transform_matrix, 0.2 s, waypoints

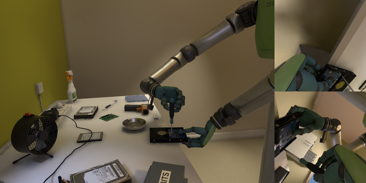R 574 -15 134, 37 92 -14, -93 36 -7, 13, tips 14 31 126, 21 59 125, 4 58 124, -12 66 122, -27 70 109. L 527 -25 3, 84 -54 -6, -4 -18 98, 10, tips 16 -30 126, 22 -57 124, 4 -54 121, -12 -53 120, -28 -62 109. Camera 878 607 373, -25 -94 -24, -96 27 -4
right matrix: 0.013 -0.931 0.366 0.574 -0.151 0.360 0.921 -0.015 -0.988 -0.067 -0.136 0.134; gripper: 0.013; thumb: 0.014 0.031 0.126; index: 0.021 0.059 0.125; middle: 0.004 0.058 0.124; ring: -0.012 0.066 0.122; little: -0.027 0.070 0.109
left matrix: 0.540 -0.044 0.841 0.527 0.824 -0.178 -0.538 -0.025 0.173 0.983 -0.059 0.003; gripper: 0.010; thumb: 0.016 -0.030 0.126; index: 0.022 -0.057 0.124; middle: 0.004 -0.054 0.121; ring: -0.012 -0.053 0.120; little: -0.028 -0.062 0.109

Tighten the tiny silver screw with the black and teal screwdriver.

right matrix: -0.013 -0.871 0.490 0.572 -0.151 0.486 0.860 -0.015 -0.988 -0.063 -0.138 0.130; gripper: 0.000; thumb: 0.017 0.059 0.115; index: 0.020 0.046 0.120; middle: 0.005 0.047 0.118; ring: -0.012 0.065 0.122
left matrix: 0.539 -0.043 0.841 0.527 0.824 -0.181 -0.537 -0.025 0.175 0.983 -0.062 0.002; gripper: 0.000; thumb: 0.015 -0.052 0.119; index: 0.021 -0.048 0.121; middle: 0.005 -0.049 0.119; little: -0.027 -0.063 0.109
